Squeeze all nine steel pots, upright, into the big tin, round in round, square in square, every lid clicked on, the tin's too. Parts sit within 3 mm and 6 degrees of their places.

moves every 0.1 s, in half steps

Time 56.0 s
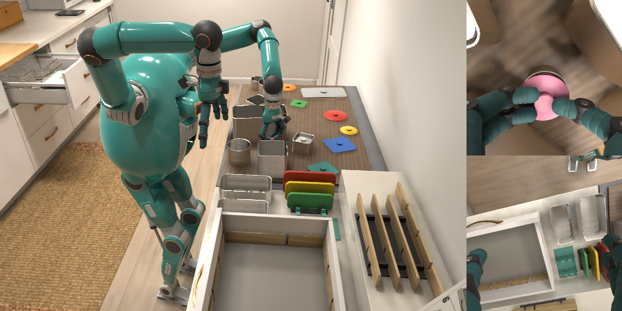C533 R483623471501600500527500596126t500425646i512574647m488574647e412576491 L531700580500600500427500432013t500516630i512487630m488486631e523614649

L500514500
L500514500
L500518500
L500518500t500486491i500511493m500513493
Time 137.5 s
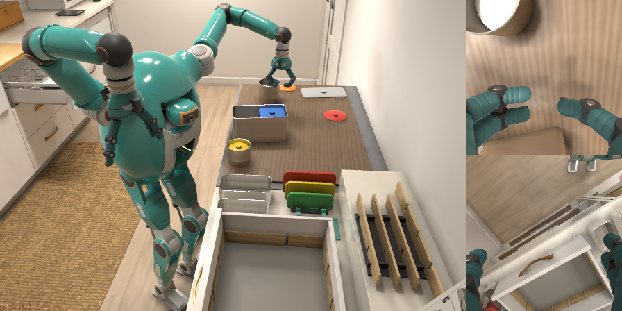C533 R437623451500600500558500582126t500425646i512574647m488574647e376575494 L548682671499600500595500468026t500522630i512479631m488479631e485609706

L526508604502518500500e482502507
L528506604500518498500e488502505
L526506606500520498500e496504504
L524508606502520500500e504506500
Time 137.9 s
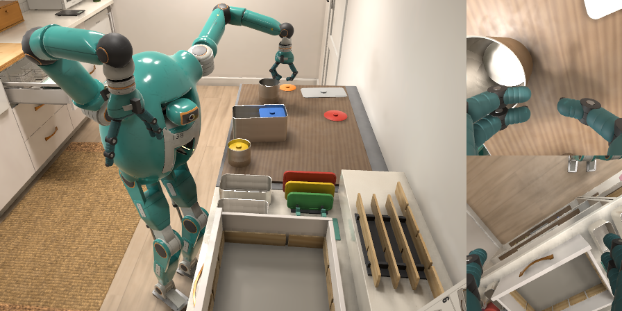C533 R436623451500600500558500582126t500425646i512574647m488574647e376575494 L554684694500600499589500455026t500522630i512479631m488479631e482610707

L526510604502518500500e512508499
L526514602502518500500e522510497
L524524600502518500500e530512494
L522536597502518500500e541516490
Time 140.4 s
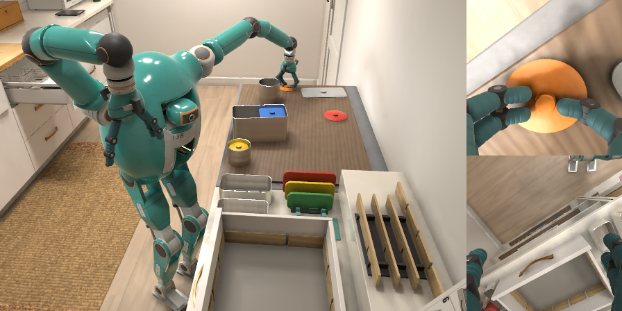C533 R437623451500600500558500582126t500425646i512574647m488574647e376575494 L566713737500600500575500433023t500520630i512480631m488480631e513622695

Li500505500m500505500
Lt500497500i500505500m500505500
Lt500497500i500505500m500505500
Li500505500m500505500
Lt500502499i500502500m500500499
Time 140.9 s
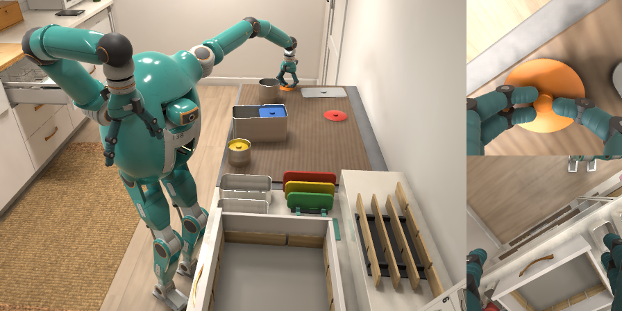C533 R436623451500600500558500582126t500425646i512574647m488574647e376575494 L566713737500600500575500434015t500518630i512487631m488485631e513622695

Lt500496496i500504497m500504497
Lt500490493i500508495m500508495
Lt500487492i500509494m500510495
hold
Lt500487493i500510494m500511495
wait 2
L498480496
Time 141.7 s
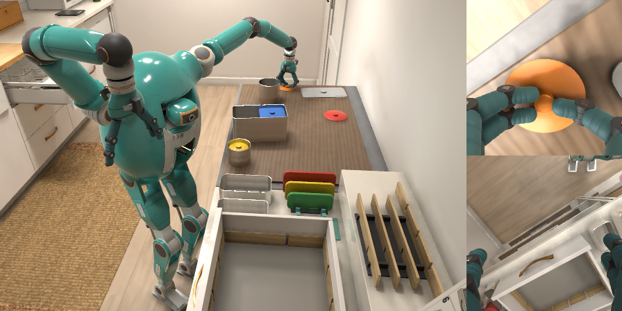C533 R437623451500600500558500582126t500425646i512574647m488574647e376575494 L566713737500600500575500434013t500516629i512487631m488485630e513622695

L497456490
L492438473
L484426457e432454532
L481418447
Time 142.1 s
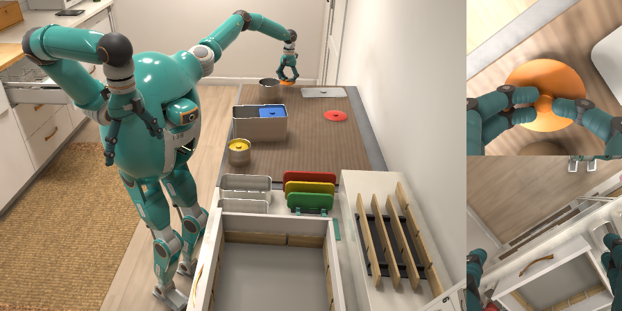C533 R437623451500600500558500582126t500425646i512574647m488574647e376575494 L564700731501600500575499434013t500516629i512487631m488485631e501614701

L477418443
L480430439t500486492i500513493m500513493
L478444437
L474464426i500513492
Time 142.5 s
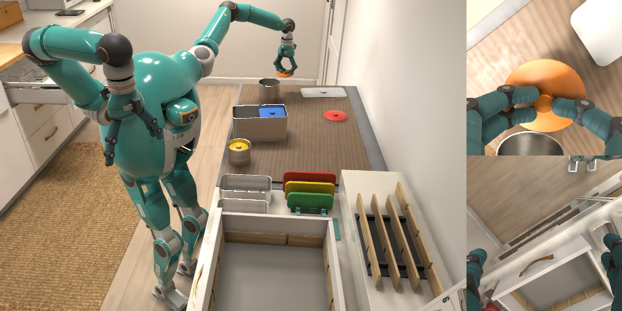C533 R437623451500600500558500582126t500425646i512574647m488574647e376575494 L558685718500600501575500434013t500516629i512487631m488485631e488605703

L469482418
L467492412e464484502
L465494408e468488502
L465494406
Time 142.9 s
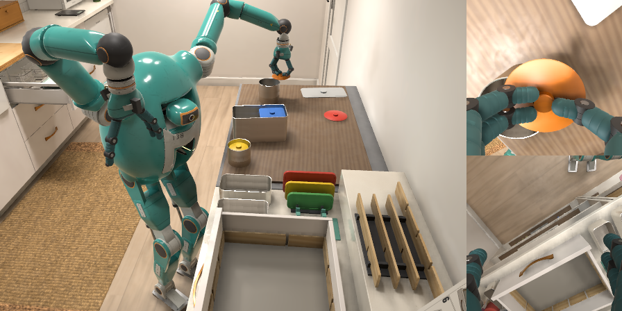C533 R437623451500600500558500582126t500425646i512574647m488574647e376576493 L551682699500600501575501434013t500516629i512487631m488485631e480601704

L465494406
L465496408498500500500e486496503
L465494408e490504505
L465494412
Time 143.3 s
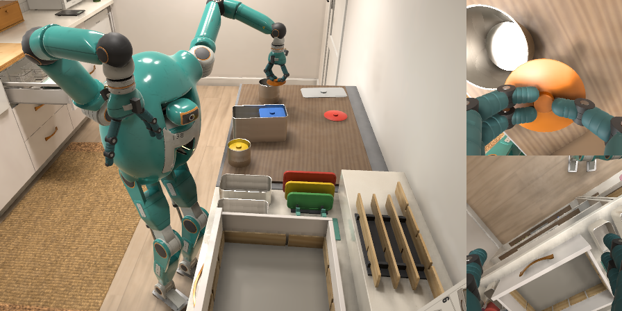C533 R436623451500600500558500582126t500425646i512574647m488574647e376575494 L543680679501600501575500434013t500516629i512487631m488485631e476600704

L465496412498500502500
L469494410
L471494410
L475494410e536512496
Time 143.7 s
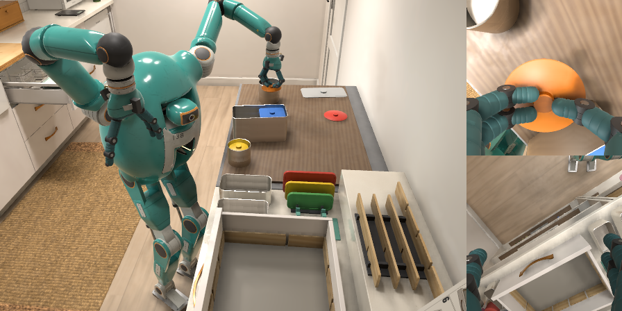C533 R437623451500600500558500582126t500425646i512574647m488574647e376575494 L536679659500600501575500434013t500516629i512487631m488485631e479599703

L481494409e551516493
L486496405e563514486
L488498403
L490500401
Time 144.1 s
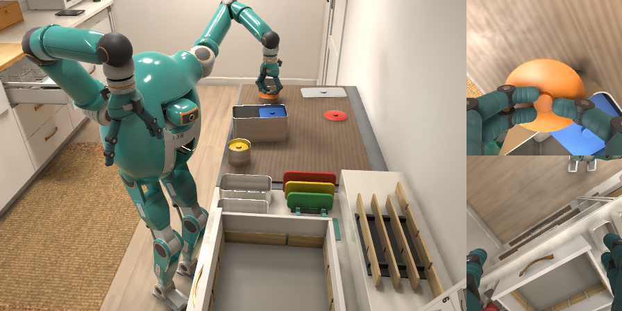C533 R436623451500600500558500582126t500425646i512574647m488574647e376576494 L532678636500600501575500433013t500516629i512487631m488485631e498605698

L490500399
L482500397
L476500396
L468500398498500500500
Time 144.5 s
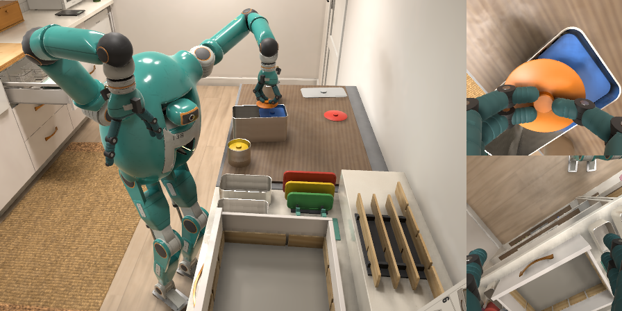C533 R437623451500600500558500582126t500425646i512574647m488574647e376576494 L529678616500600501575500433013t500516629i512487631m488485631e516614689

L462500398e591554415
L454500403e580540401
L447502409
L441504412e557524389
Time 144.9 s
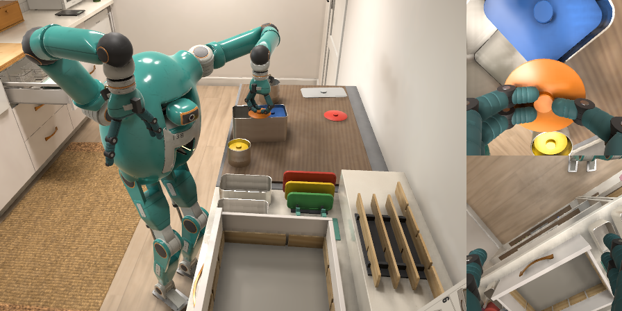C533 R437623451500600500558500582126t500425646i512574647m488574647e376575494 L517678592500600500575500433013t500516629i512487631m488485631e537625661

L439502416e545518386
L441504420e533514386
L442510422t500487493i500513491m500514492
L446512425
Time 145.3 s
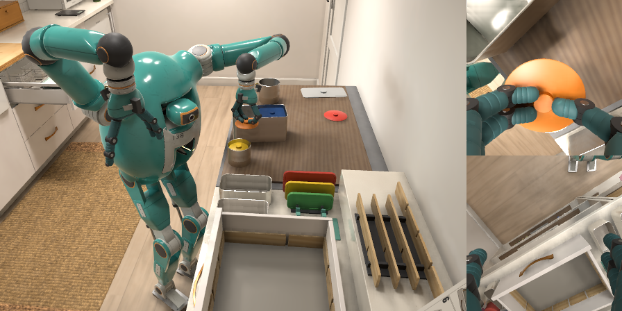C533 R437623451500600500558500582126t500425646i512574647m488574647e376575494 L506679577501600501575500433013t500516629i512487631m488486631e541628642

L452510427
L463508440
L475506454
L487502475
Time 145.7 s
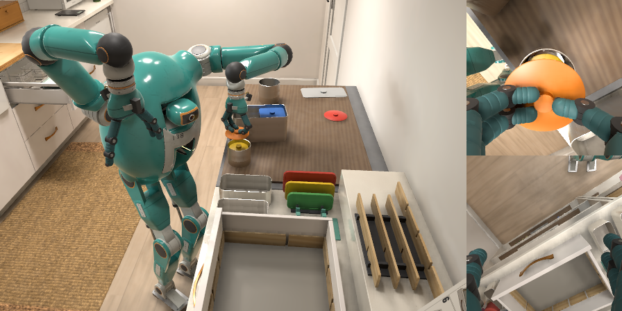C533 R436623451500600500558500582126t500425646i512574647m488574647e376575494 L497681563501600501575500433013t500517630i512487631m488486631e541630623

hold
L500500500
hold
L502504500
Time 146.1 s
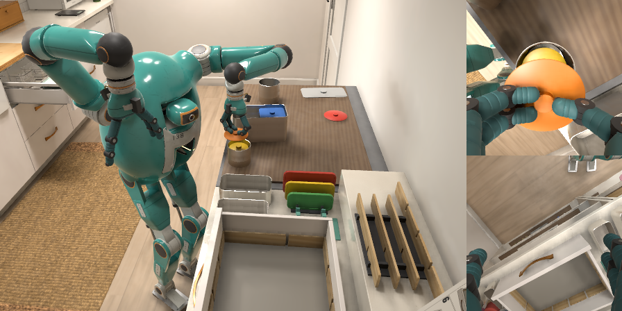C533 R437623451500600500558500582126t500425646i512574647m488574647e376576494 L497681562500600500575500433013t500517630i512487631m488486631e541631622

L506516506
L511530511
L511534513
L509534511
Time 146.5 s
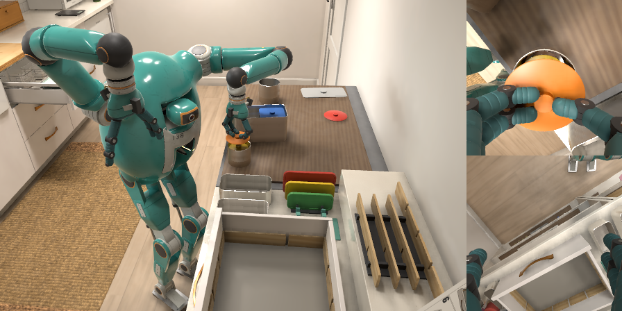C533 R437623451500600500558500582126t500425646i512574647m488574647e376576494 L499687564500600500575500433013t500517630i512487631m488486631e542634625

L506528506
L502522504
L500518502
L500516500
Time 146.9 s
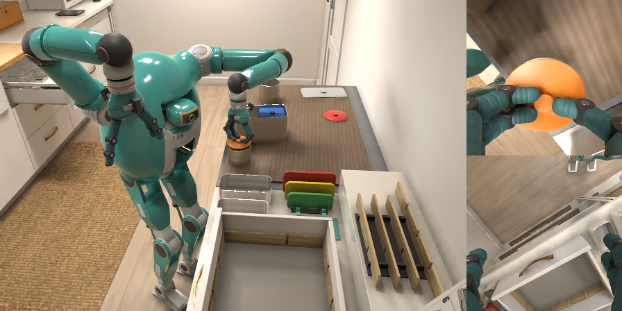C533 R437623451500600500558500582126t500425646i512574647m488574647e376576494 L500692565500600500575500433013t500517630i512487631m488486631e542637627

L500514500
L500516500
L500518500
L500524500
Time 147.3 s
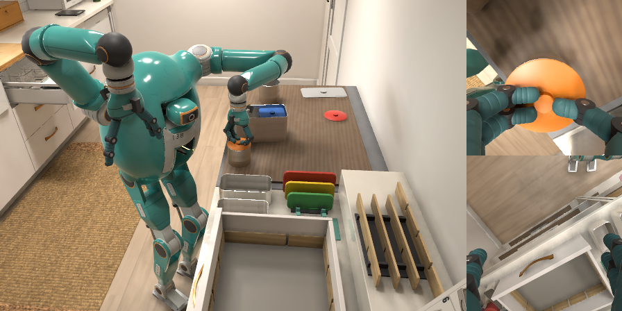C533 R436623451500600500558500582126t500425646i512574647m488574647e376575494 L500694565501600499575499433013t500517629i512487630m488486630e542638627

L500530500t500485491i500512494m500513494
L500534500502500502500
L500534500
hold
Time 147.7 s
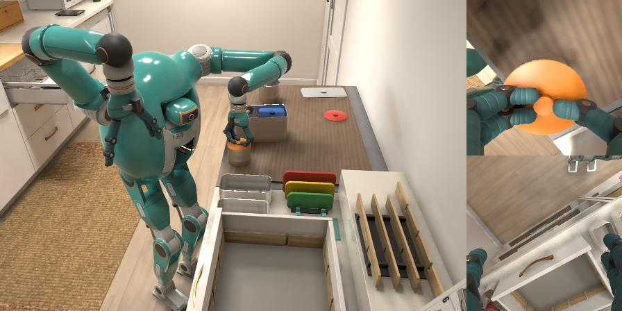C533 R436623451500600500558500582126t500425646i512574647m488574647e376575493 L500695565500600499575499433014t500517627i512487628m488485629e542639627

hold
L500518500
L500504500
L502490502e500484500
